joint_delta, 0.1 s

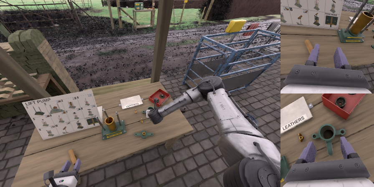R joints 79 61 -121 115 24 -73 -58, 468 -394 854, 49 -42 -76, -65 -76 0, 70. L joints 59 53 -102 112 -31 -31 -79, 513 164 883, 76 -53 -37, -57 -82 0, 43. Torso joints 373. Base. Camera 219 -53 1521, 50 -45 -74, -66 -75 0

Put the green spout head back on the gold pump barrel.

R497497500488500510498500 B500500500
